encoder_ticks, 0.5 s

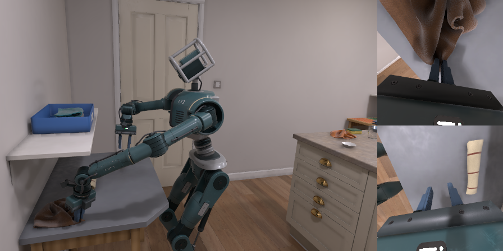R joints 75 35 -77 117 76 -93 -11, 401 -85 953, 11 9 -99, 99 0 12, 37. L joints 75 28 -105 41 109 -55 -43, 626 278 777, 16 -19 -97, -76 -64 0, 7. Torso joints 401. Base. Camera 532 1320 1426, -33 -91 -24, -94 33 4
2906,2449,1170,3382,2910,990,1922,37,2905,2370,851,2515,3289,1424,1564,7,401,0,0,2048

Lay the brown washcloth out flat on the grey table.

2907,2448,1170,3381,2910,990,1921,37,2900,2363,855,2499,3294,1416,1554,4,400,0,0,2048
